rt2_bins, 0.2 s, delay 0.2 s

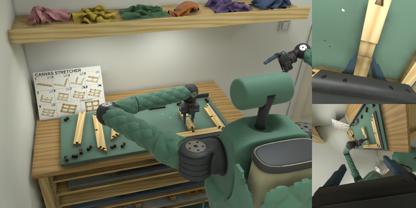R 631 -420 360, 3 86 -50, -10 -50 -86, 110. L 671 37 59, 0 0 -100, -1 -100 0, 39. Base. Camera -743 615 1168, 81 -22 -55, -25 -97 0

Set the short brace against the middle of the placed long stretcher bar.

0 128 128 128 128 128 128 0 127 128 124 128 128 128 190 128 128 128
